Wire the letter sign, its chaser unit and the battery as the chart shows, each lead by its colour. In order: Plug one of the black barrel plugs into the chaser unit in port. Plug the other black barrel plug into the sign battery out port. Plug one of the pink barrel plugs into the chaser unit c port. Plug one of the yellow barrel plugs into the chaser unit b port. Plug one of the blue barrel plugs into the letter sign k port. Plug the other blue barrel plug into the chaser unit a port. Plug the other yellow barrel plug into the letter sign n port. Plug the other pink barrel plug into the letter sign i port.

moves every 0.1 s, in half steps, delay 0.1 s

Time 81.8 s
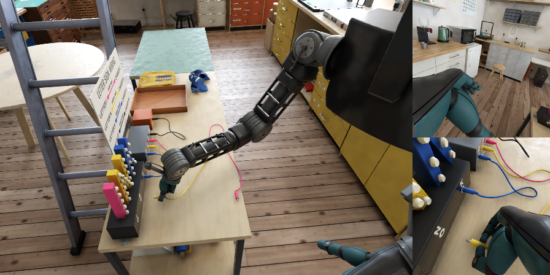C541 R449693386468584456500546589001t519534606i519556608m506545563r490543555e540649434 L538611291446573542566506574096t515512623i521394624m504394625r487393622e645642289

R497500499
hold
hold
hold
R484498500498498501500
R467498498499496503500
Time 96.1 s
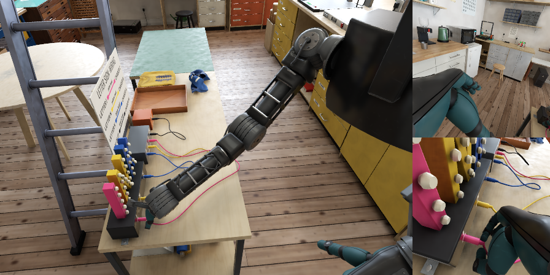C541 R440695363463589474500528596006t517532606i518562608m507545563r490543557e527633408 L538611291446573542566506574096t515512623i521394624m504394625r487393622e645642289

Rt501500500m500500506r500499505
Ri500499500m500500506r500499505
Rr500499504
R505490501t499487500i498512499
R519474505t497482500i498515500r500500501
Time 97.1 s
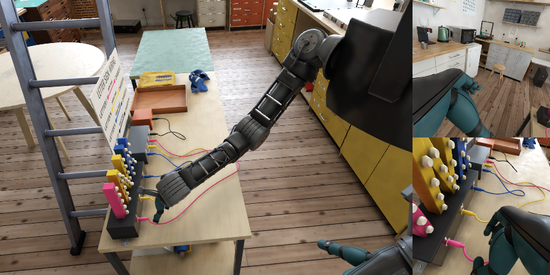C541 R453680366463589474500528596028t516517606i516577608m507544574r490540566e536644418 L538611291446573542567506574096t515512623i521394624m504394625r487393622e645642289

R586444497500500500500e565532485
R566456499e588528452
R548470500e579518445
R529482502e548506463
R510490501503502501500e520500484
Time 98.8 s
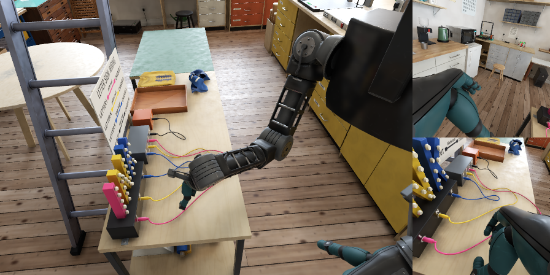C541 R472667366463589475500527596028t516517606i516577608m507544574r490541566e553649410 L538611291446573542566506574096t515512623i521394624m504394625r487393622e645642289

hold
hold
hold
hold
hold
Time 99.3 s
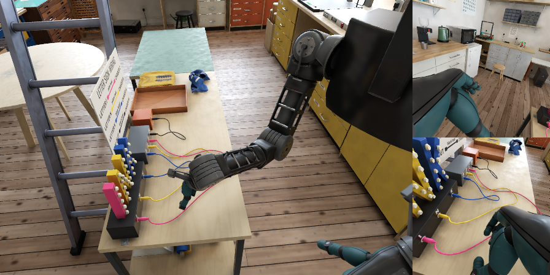C541 R472667366463589475500527596028t516517606i516577608m507544574r490541566e553649410 L538611291446573542566506574096t515512623i521394624m504394625r487393622e645642289

done
